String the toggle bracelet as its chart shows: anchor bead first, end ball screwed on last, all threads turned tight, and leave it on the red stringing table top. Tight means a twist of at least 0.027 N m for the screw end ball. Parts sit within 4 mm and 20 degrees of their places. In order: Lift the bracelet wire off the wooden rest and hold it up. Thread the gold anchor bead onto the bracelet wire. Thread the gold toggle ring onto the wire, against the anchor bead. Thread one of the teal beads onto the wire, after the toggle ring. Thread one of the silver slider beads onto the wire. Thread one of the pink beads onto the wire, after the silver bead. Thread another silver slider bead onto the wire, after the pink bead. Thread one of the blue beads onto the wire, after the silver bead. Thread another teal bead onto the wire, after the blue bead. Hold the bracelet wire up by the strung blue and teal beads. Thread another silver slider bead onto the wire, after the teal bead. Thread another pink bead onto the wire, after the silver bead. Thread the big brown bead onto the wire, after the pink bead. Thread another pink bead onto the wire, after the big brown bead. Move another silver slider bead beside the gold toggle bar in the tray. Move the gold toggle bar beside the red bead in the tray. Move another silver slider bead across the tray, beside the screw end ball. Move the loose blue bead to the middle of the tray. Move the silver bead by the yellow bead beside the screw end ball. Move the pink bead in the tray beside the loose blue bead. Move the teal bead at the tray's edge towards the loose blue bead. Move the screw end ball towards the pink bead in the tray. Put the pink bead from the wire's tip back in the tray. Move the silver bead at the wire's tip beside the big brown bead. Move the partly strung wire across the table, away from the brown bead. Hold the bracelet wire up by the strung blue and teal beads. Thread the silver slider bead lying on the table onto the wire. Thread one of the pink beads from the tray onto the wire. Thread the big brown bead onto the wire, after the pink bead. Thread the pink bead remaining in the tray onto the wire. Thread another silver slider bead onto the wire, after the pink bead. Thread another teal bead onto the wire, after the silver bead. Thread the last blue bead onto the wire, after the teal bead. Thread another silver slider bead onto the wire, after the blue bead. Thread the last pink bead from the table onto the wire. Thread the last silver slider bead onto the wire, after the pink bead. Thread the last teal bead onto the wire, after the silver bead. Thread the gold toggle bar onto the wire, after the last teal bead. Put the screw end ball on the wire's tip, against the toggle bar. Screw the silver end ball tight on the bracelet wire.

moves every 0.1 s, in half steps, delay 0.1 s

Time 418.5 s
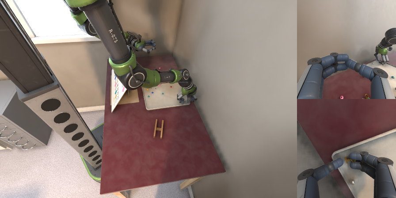C550 R566682396503600500401503511012t500485629i512514631m488514630e483588355 L514630479597495475477520405000t500505629i512496630m488496630e416584454

hold
Rt500499501
hold
hold
Rt500499502
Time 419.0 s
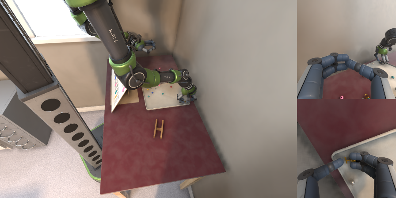C550 R565682396503600500401503511012t500485629i512514631m488514630e483588355 L514630479597495475477520405000t500505629i512496630m488496630e416584454

hold
Rt500498502
R496500499500500500500t500504501i500495500m500495500
Rt500505500
Ri500495500m500495500
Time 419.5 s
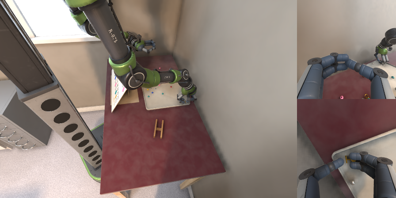C550 R566682396503600500401503511009t500487630i512512631m488512631e483588355 L514630479597495475477520405000t500505629i512496630m488496630e416584454

R497500497t500505500i500495500m500495500
Rt500505500i500495500m500495500
Ri500495500m500495500
Rt500502499i500498499m500498499
R498500499t500502499i500498499m500498499
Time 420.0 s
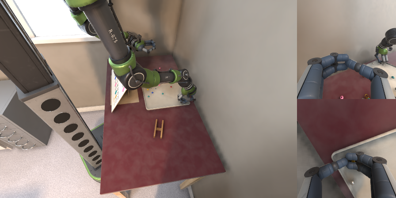C550 R565682396503600500401503511000t500494629i512506631m488506631e482588355 L514630479597495475477520405000t500505629i512496630m488496630e416584454

Ri500497498m500497498
Rt500502499
hold
Rm500498499
hold
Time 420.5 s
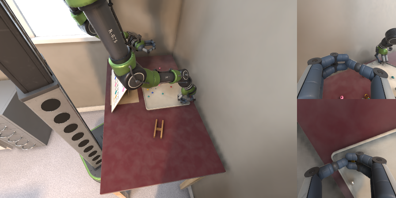C550 R565682396503600500401503511000t500494629i512506631m488506631e482588355 L514630479597495475477520405000t500505629i512496630m488496630e416584454

hold
hold
R500496500
R498490499501500498500
R498480499
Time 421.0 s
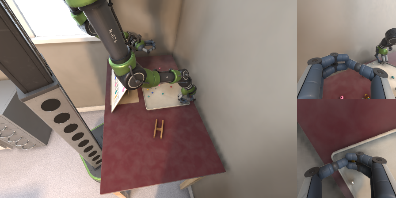C550 R565682396503600500401503511000t500494629i512506631m488506631e482588355 L514630479597495475477520405000t500505629i512496630m488496630e416584454

R499472497
hold
R499484497
hold
R498496499
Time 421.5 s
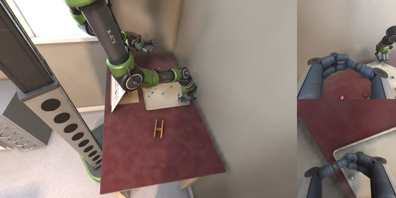C550 R565678396504600500401504511000t500494629i512506631m488506631e481588353 L514630479597495475477520405000t500505629i512496630m488496630e416584454

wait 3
R498498499500502500500
R497496501500508500500
R496492505500516500500
R486488514500528500500
R476486523500538500500
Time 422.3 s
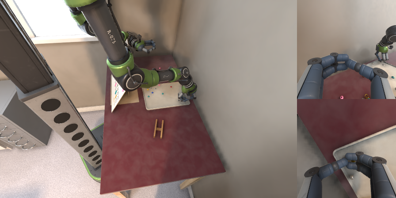C550 R565678397504600500401504514000t500494629i512506631m488506631e481588353 L514630479597495475477520405000t500505629i512496630m488496630e416584454

R461486537500544500500
R450488548500548500500
R441492557500548500500
R433494565500550500500
R428498567498550499500
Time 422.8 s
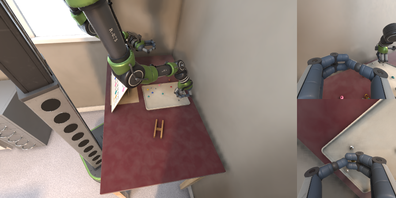C550 R559676402503600499407504537000t500494629i512505631m488506631e481588357 L514630479597495475477520405000t500505629i512496630m488496630e416584454

R427500571499550502500
R427504569499548502500
R433506567499548502500
R441510557499548502500
R448514549500548500500
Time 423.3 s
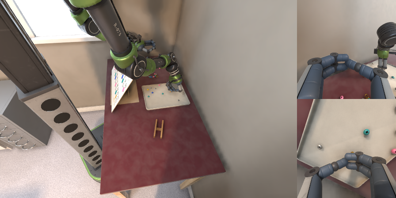C550 R545676417503600498426504567000t500495628i512505630m488505630e483585367 L514630479597495476477520405000t500505629i512496630m488496630e416584454

R462516535500546500500
R472518524500542500500
R485518512499530502500
R492518504
R498514499
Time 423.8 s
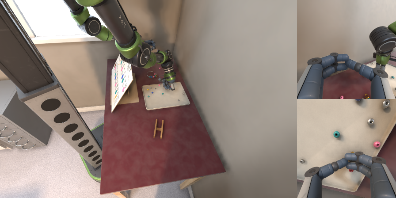C550 R538680424503600497449504586000t500495628i512505630m488505630e487579379 L514630479597495476477519405000t500505629i512496630m488496630e416584454

R497514497i500499500
Rt500501500i500500501
Rt500500499i500502502m500501500
Rt500499499i500505502m500503500
Rt500497500i500507503m500504500
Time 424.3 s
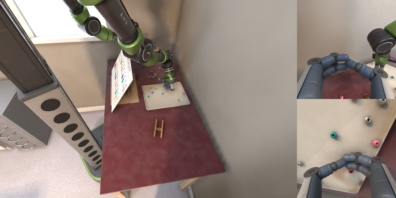C550 R538681424502600497451504587000t500493629i512502627m488505630e489577382 L514630479597495475477520405000t500505629i512496630m488496630e416584454

Rt500496500i500508503m500505500
Rt500490501i500515505m500509500
Rt500489502i500518507
Ri500519508
Rt500498501m500502501
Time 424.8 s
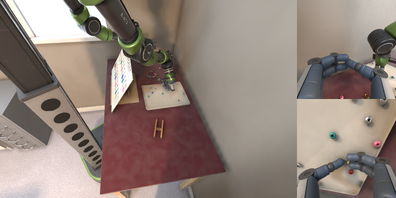C550 R537682424501600496451504587010t500484629i512510627m488513630e489577382 L514631479597495476477520405000t500505629i512496630m488496630e416584454

Rt500501500i500512506
R498496499t500502500i500512507
R498490499i500512507
R498478499i500512507
R498468499i500505503
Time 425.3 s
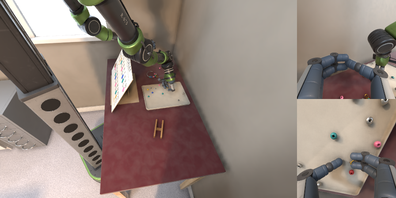C550 R538681424501600497451504587017t500483630i512519631m488516631e489578381 L514630479597495475477520405000t500505629i512496630m488496630e416584454

R499470497i500495498
Ri500492497
Ri500493497
Ri500496498
hold
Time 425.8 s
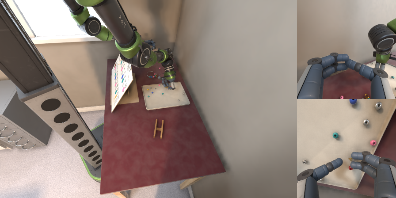C550 R537677424502600496451504587016t500483630i512518632m488515631e487580378 L514630479597495475477520405000t500505629i512496630m488496630e416584454

hold
R498498499
hold
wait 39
R499496497
R499486497
